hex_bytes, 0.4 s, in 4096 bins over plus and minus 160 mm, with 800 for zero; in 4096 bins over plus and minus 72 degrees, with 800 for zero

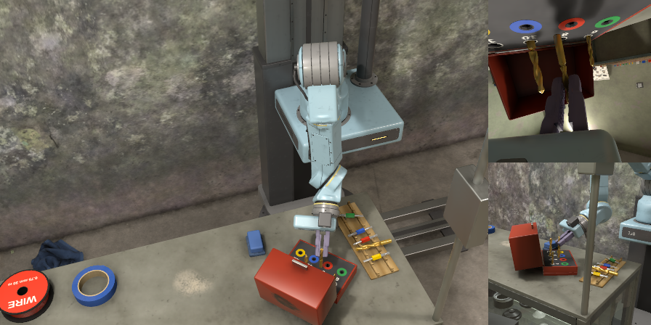R 118 1155 880, -13 55 -82, 99 0 -16, 6. Camera 1250, -5 69 73, 100 7 0

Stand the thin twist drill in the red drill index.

7D37FF84B8007F1800FFE
